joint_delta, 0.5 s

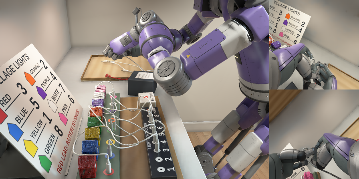R joints 30 55 -32 128 -24 -34 155, 508 -144 168, 58 79 -19, 81 -59 0, 0, tips 17 37 105, 19 55 108, 7 45 63, -10 42 56. L joints 77 5 -66 110 8 -95 131, 506 -152 178, 33 -69 -65, -80 -57 20, 13, tips 17 -27 106, 18 -67 108, 6 -44 74, -10 -40 66. Torso joints 422. Base. Camera 464 893 465, -4 -92 -40, -100 5 -1

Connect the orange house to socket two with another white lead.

R500500500500500500500501t503519488i504481487m500499501r500500500 L500500500500500499500492t500495500i500508500m500500499r500500500 B500500500
